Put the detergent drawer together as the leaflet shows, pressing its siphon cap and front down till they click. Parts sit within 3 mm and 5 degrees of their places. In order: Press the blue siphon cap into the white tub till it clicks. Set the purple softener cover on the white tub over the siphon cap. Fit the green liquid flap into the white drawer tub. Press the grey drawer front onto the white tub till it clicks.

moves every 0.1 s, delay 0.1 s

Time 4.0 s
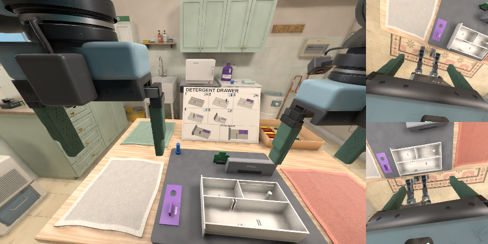C529 R556541290501600500600499502110e619493247 L477531285499600500600501502110e405498272 E499530

hold
B500498500
B500494500
B501489500
B501484500
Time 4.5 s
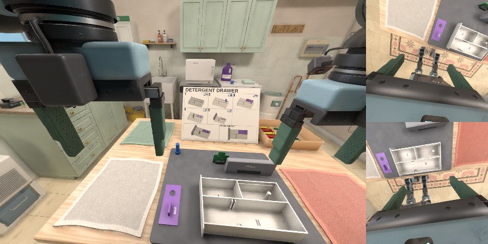C529 R556540290501600500600499502110e619493247 L477531285500600500600501502110e405498272 E499530

B502478500
B502474500
B502470500
B502467500
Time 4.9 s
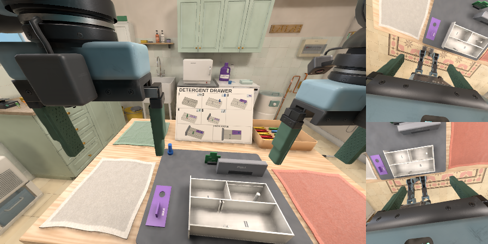C529 R556540290501600500600499502110e619493247 L477531285499600499600501502110e405498272 E499530

B503465500
B503464500
B502464500
B502465500
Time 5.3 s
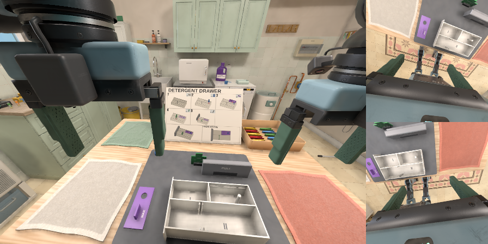C529 R556541290501600500600499502110e619493247 L477531285499600499600501502110e405498272 E499530

B502466500
B502468500
B502471500
B502475500
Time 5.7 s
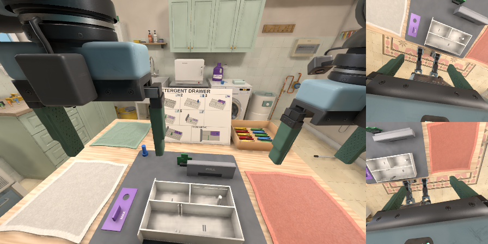C529 R556541290501600500600499502110e619493247 L477531285499600499600501502110e404498272 E499530

B502480500
B501485500
B501491500
B500496500
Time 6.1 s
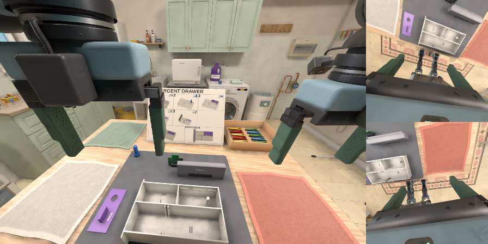C529 R556541290501600500600499502110e618493247 L477531285499600499600501502110e404498272 E499530

hold
hold
hold
hold
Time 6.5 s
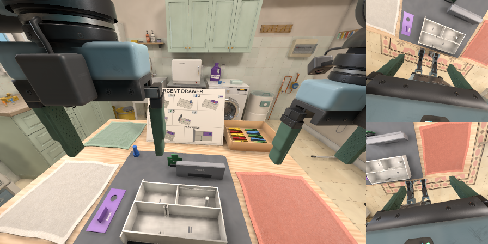C529 R556540290501600500600499502110e619493247 L477531285499600500600501502110e405498272 E499530

R505504502 L499504505500500500460
R511509503 L496508511500500500460
R520517506 L492516522500500500460
R529524509 L489522532500501500460
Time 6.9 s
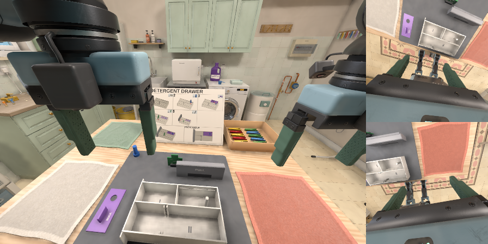C529 R559543291501600500600499502110e621494247 L475533288499600500600501501079e404500273 E499530

R536530511 L486528539500502500460
R538532512 L485530542e490521508
R536531511 L484531543501502500500
R533527510501500500500 L484531543501502500500
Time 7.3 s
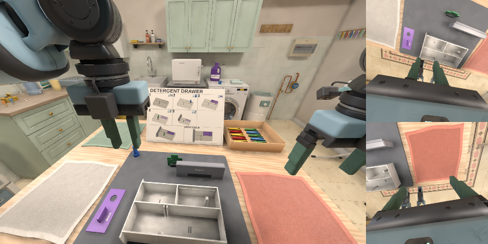C529 R574556296500600500600500502110e630505245 L469545305500600499600500499031e401509277 E499530

R524520508 L484532543500502500500
R514512505500500500500 L484532544500502500500
R506505502 L484532544501503500500e502518509
L484531543e503517508
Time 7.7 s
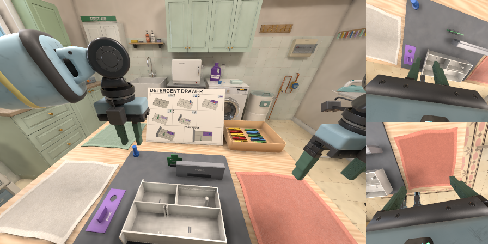C529 R583564299500600500600500502110e636514242 L461561326500600499600500495031e400520282 E499530

L485531543501502500500e506517509
R500500500 L485532543501502500500e509517510
L485531544501502500500
L485532543
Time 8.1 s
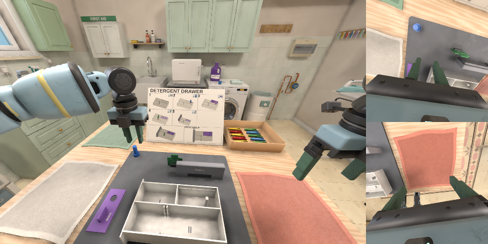C529 R583564299500600500600500502110e636513242 L455573342500600499600500493031e402526286 E499530

L487529539501501499500
L489526534
L492518525
L496511515
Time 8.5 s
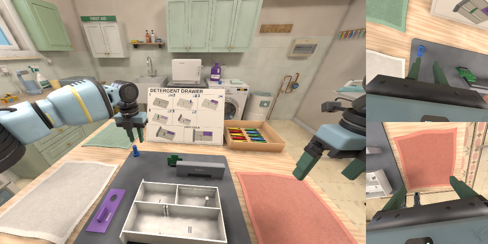C529 R583564299500600500600500502110e636514242 L448586358500600500600500491031e411535291 E499530

L499505507
hold
hold
hold
hold
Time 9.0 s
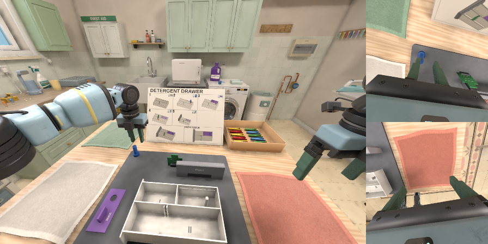C529 R583564299500600500600500502110e636514242 L448587360500600500600500491031e412536292 E499530

E500509
E501532
E503560
E504579
E504576
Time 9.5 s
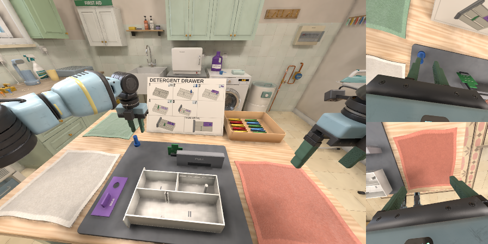C535 R584561299500600500600500502110e636511243 L449585361500600500600500491031e412534293 E500536

E502552
hold
hold
hold
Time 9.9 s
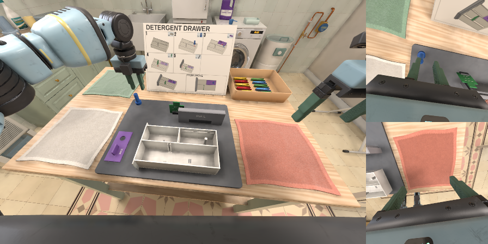C550 R584556301500600500600500500110e636506244 L450580365500600500599500490031e413529298 E500551

hold
hold
hold
L494501498
L489503495
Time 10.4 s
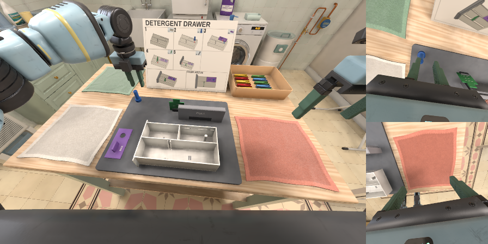C550 R584556302500600500600500500110e636506244 L449580365500600500599500490031e412529297 E500552

L488511494e486502496
L492520495e490505498
L496526498
L499528500
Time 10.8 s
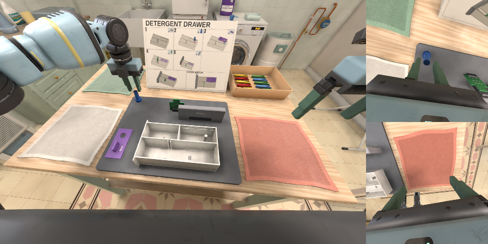C550 R584557302500600500600500500110e636506244 L446588363500600500599500490031e408532296 E500552

L499524500
L499517500
L500508500
L501503500
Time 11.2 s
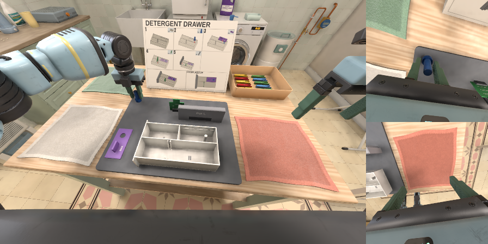C550 R584557302500600500600500500110e636506244 L446595363500600500599500490031e407536296 E500552

hold
L500500500500500500468
hold
hold
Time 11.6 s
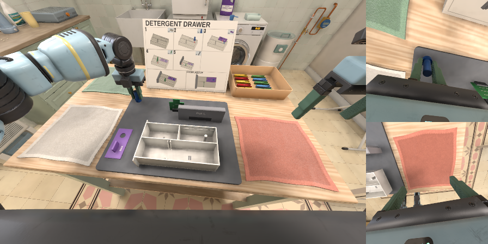C550 R584557302500600500600500500110e636506244 L446595363500600500599500490017e407536296 E500552

hold
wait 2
L500493500
L500485500
L500472499
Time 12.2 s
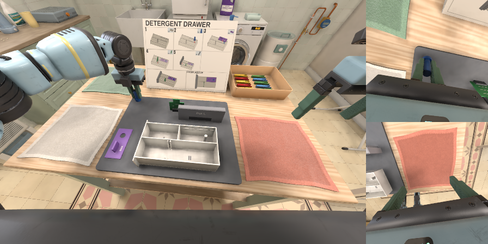C550 R584557302500600500600500500110e636506244 L446592363500600500599500490017e407534296 E500552

L502462498
L510460492e502478499
L520467484e502480498
L530480475e500487498
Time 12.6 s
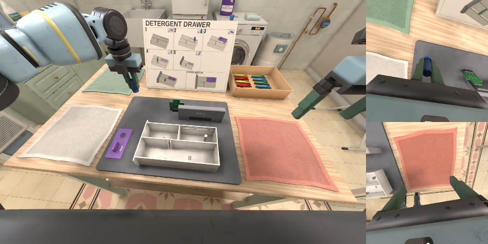C550 R584557302500600500600500500110e636506244 L449578361500600501599500490017e408529296 E500552

L539491468e501493499
L543497464e505493501
L544500463e508495502
L545500464e512494503
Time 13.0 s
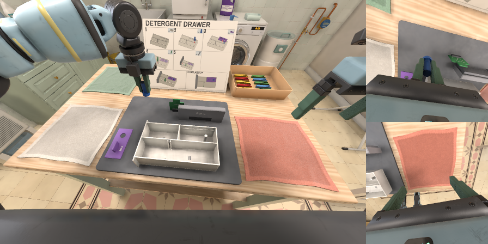C550 R584556302500600500600500500110e636506244 L468574345500600501599500490017e409523295 E500552

L545501464
L544500464
L544500464
L544500464
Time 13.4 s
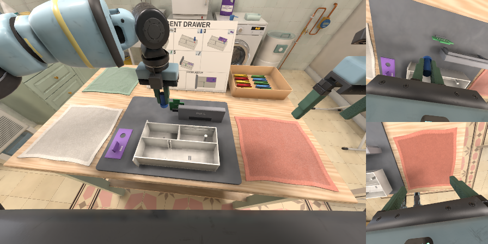C550 R584557302500600500600500500110e636506244 L487575330500600501599500490017e417522297 E500552

L544500463e529492504
L544500463
L543500464
L541503467
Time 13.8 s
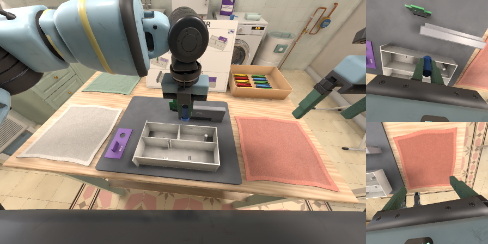C550 R584556302500600500600500500110e636506244 L504574316500600501599500490017e427519299 E500552

L536506471
L524508481
L512508490
L504506496
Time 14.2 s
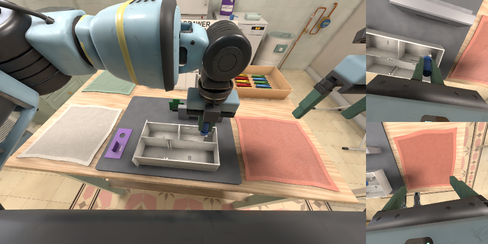C550 R584556302500600500600500500110e636506244 L517577306500600501599500490017e440519300 E500552

hold
L501500500
hold
hold
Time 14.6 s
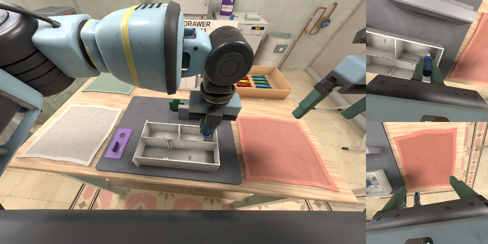C550 R584556302500600500600500500110e636506244 L518578305500600501599500490017e441520300 E500552

hold
L501503502
L502507504500500501500
L503509504
L503509504500500501500
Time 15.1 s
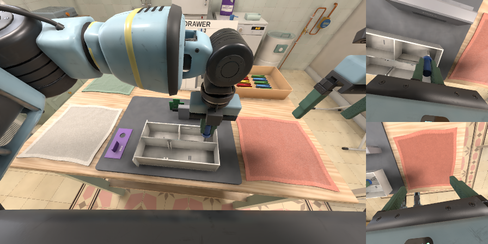C550 R584556302500600500600500500110e636506244 L518580306499600501599501490017e442521300 E500552

L502509502e503501500
L501510501
L500512500
L500515500
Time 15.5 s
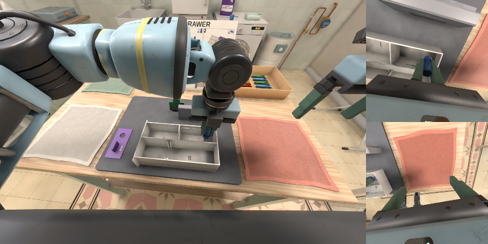C550 R584556302500600500600500500110e636506244 L519583307499600501599502490017e443522300 E500552

L500519500
L500513501
L500507500
hold
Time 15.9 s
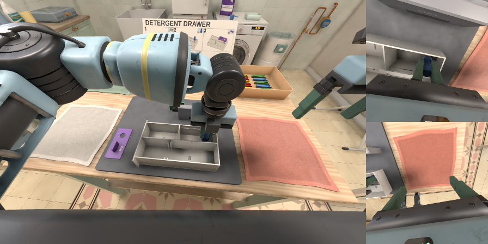C550 R584556302500600500600500500110e636506244 L519590307499600501599502490017e443526301 E500552

L500500500
hold
L500501500
L500505500
L500510500
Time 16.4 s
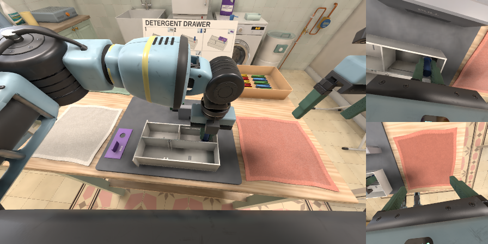C550 R584556302500600500600500500110e636506244 L519591307499600501599501490017e443526301 E500552

L500513500
L500515500
L500516500
L500520500
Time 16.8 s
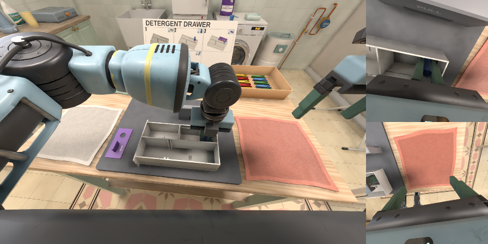C550 R585556302500600500600500500110e636506245 L519594308499600501599501490018e444528302 E500552

hold
hold
L500510500
L500503500e501496500
L500498500e501493500
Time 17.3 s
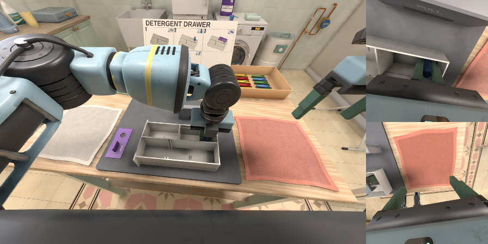C550 R584556301500600500600500500110e636506244 L519594307499600501599501490017e444527301 E500552

L500493500e500496500
L500492500
L499495500
hold
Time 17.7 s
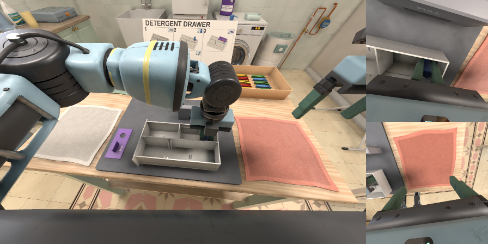C550 R584556302500600500600500500110e636506244 L519592307499600501599501490017e443527301 E500552

L500498500
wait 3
L500503500
L500506500500500501511
L500505499
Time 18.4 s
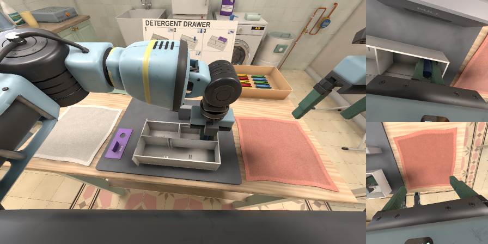C550 R584556302500600500600500500110e636506244 L519593307499600501599501490017e443527301 E500552

hold
L499501500
hold
hold
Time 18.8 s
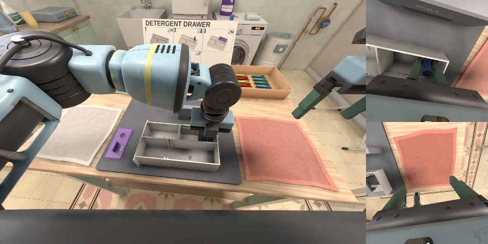C550 R584556302500600500600500500110e636506244 L519594307499600501599501490028e444528301 E500552

hold
L500493500
L500485500
L500472500
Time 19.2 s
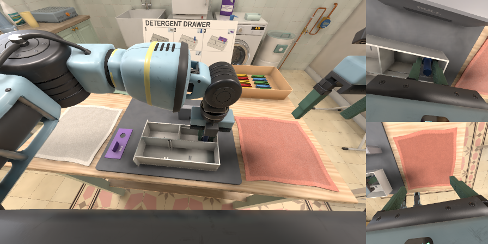C550 R584556302500600500600500500110e636506244 L519591307499600501599501490028e443526301 E500552

L498463499
L488464499e488479496
L476474499e478481496
L462486498
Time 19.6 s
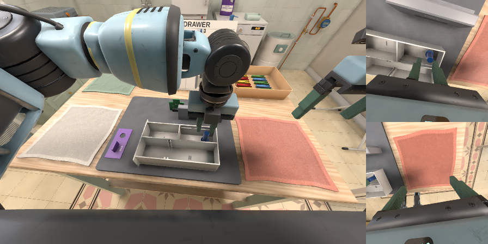C550 R584556302500600500600500500110e636506244 L514577307499600501599501490028e438518299 E500552

L450496497
L444499497
L443500497
L443500497e445502484
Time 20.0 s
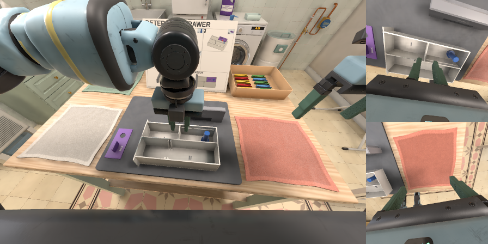C550 R585556302500600500600500500110e636506244 L491575305499600501599501490028e415519296 E500552

L443501496e445501479
L443501496
L443501497499499500500
L443505497
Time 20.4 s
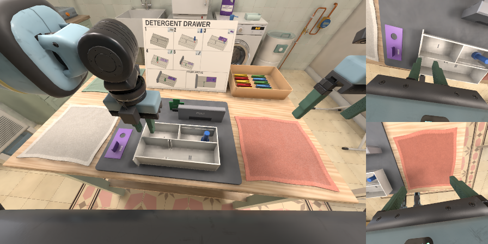C550 R584556302500600500600500500110e636506244 L466575303500600500600500490028e392521285 E500552

L445510497500500500500e455512466
L452516497e462514468
L461520498e471515473
L475519499e483512483
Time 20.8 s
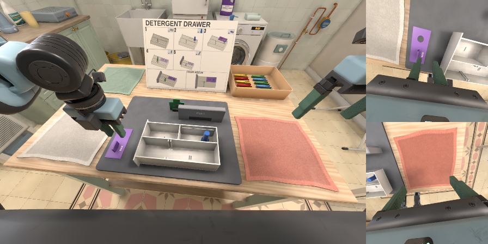C550 R585556302500600500600500500110e636506244 L448581302500600500600500490028e378526274 E500552

L487514500
L495507500
hold
hold
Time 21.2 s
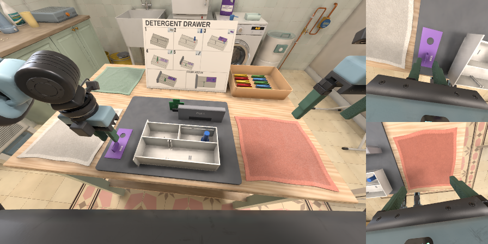C550 R584556302500600500600500500110e636506244 L442586302500600500600500490028e372529269 E500552

L500500500
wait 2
L500505499
L499511497
L499519496
L499524497
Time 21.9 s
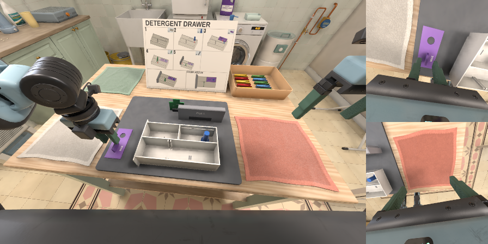C550 R584556302500600500600500500110e636506244 L442589301500600500600500490028e372530269 E500552

L500521498
L500515499
hold
L501502500
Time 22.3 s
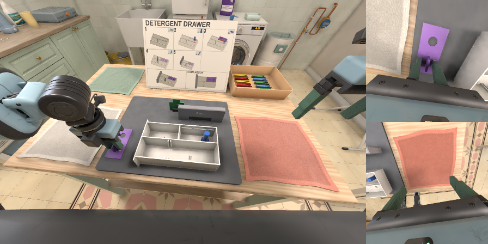C550 R584556302500600500600500500110e636506244 L442597300500600500600500490028e372535269 E500552

hold
L500500500500500500472
hold
hold
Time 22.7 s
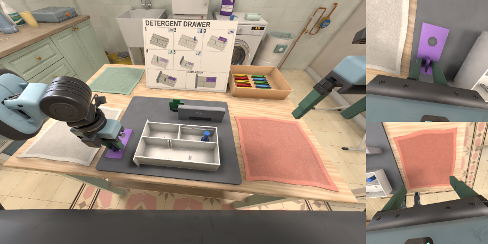C550 R584556302500600500600500500110e636506244 L442597300500600500600500490013e372535269 E500552

hold
hold
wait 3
L500494500
L500487500
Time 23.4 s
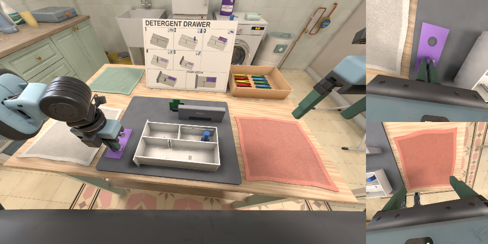C550 R584556302500600500600500500110e636506244 L442597300500600500600500490005e372534269 E500552

Re500500500 L500475500e500486498
L501465500
L508461501
L517464502500502500500
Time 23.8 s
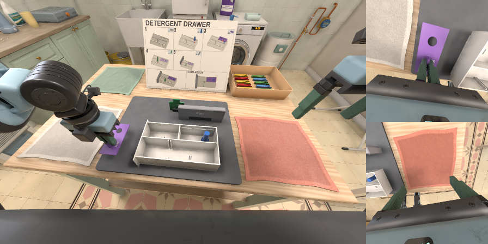C550 R584556302500600500600500500110e636506244 L442585300500600500600500490005e373528269 E500552

L529475503499511500500
L538487504499522499500e528489527
L540495504499528498500e530494527
L539498504499531498500e530496525
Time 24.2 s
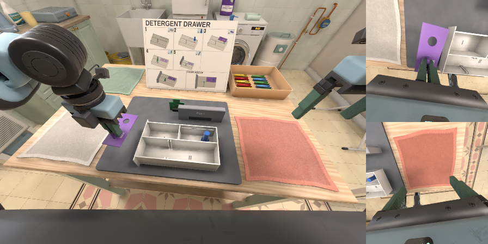C550 R584556302500600500600500500110e636506244 L455576302501600499595499469005e383523280 E500552

L538500504498532499500
L537501504498532499500
L537501504498532499500
L537500504499531499500
